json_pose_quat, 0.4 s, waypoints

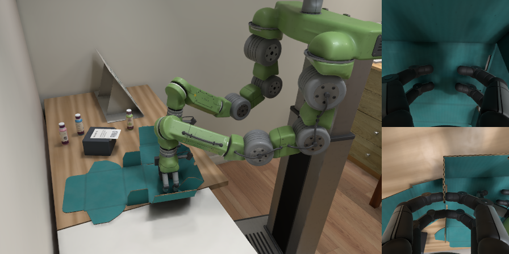R 480 -98 69, 14 0 -99, 0 100 0, 0, tips 19 -8 130, 18 6 129, -18 5 129, -18 -5 130. L 515 45 0, 1 -3 -100, 0 100 -3, 40, tips 18 27 129, 18 -29 130, -18 -29 131, -18 27 130. Base. Camera 672 935 773, -23 -84 -50, -97 25 2
{"right": {"position": [0.480, -0.098, 0.069], "rotation": [0.069, 0.000, 0.998, 0.002], "gripper": 0.000, "thumb": [0.019, -0.008, 0.130], "index": [0.018, 0.006, 0.129], "middle": [-0.018, 0.005, 0.129], "ring": [-0.018, -0.005, 0.130]}, "left": {"position": [0.515, 0.045, 0.000], "rotation": [0.007, -0.002, 1.000, -0.014], "gripper": 0.040, "thumb": [0.018, 0.027, 0.129], "index": [0.018, -0.029, 0.130], "middle": [-0.018, -0.029, 0.131], "ring": [-0.018, 0.027, 0.130]}, "base": [0.000, 0.000, 0.000]}

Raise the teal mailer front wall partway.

{"right": {"position": [0.515, -0.099, 0.049], "rotation": [0.018, -0.004, 1.000, 0.000], "thumb": [0.019, -0.002, 0.126], "index": [0.018, -0.004, 0.123], "middle": [-0.018, -0.005, 0.123], "ring": [-0.018, 0.006, 0.123]}, "left": {"position": [0.513, 0.046, -0.016], "rotation": [0.001, -0.001, 1.000, -0.018], "thumb": [0.018, 0.028, 0.135], "index": [0.018, -0.028, 0.132], "middle": [-0.018, -0.028, 0.132], "ring": [-0.018, 0.032, 0.134]}}
